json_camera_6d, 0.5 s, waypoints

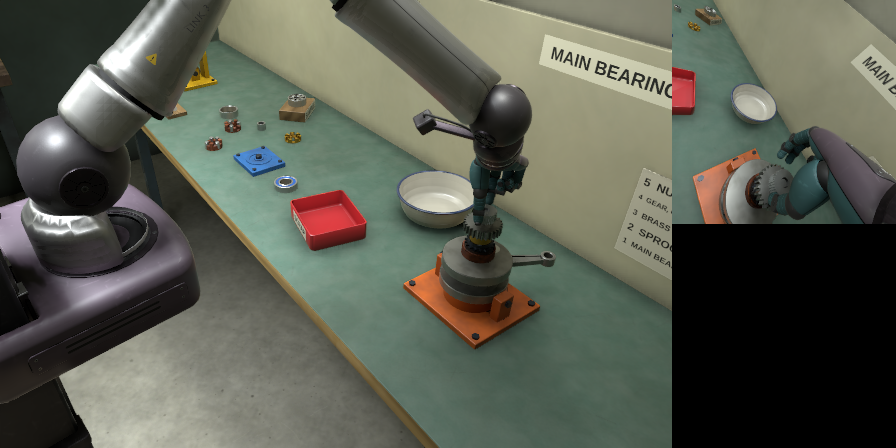R 237 -30 895, 1 82 58, 40 -53 75, 46, tips 12 13 125, 24 75 126, 6 75 125, -10 40 66, -22 39 60. Base. Camera 692, -1 -81 -58
{"arm": {"position": [0.237, -0.030, 0.895], "rotation": [-0.918, -0.224, 0.326, 0.396, -0.534, 0.747], "gripper": 0.046, "thumb": [0.012, 0.013, 0.125], "index": [0.024, 0.075, 0.126], "middle": [0.006, 0.075, 0.125], "ring": [-0.010, 0.040, 0.066], "little": [-0.022, 0.039, 0.060]}, "base": [0.000, 0.000, 0.000]}

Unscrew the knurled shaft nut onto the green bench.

{"arm": {"position": [0.239, -0.020, 0.882], "rotation": [-0.918, -0.223, 0.327, 0.395, -0.535, 0.747], "gripper": 0.033, "thumb": [0.015, 0.021, 0.124], "index": [0.023, 0.066, 0.125], "middle": [0.006, 0.066, 0.125], "ring": [-0.010, 0.040, 0.066], "little": [-0.021, 0.039, 0.060]}, "base": [0.000, 0.000, 0.000]}
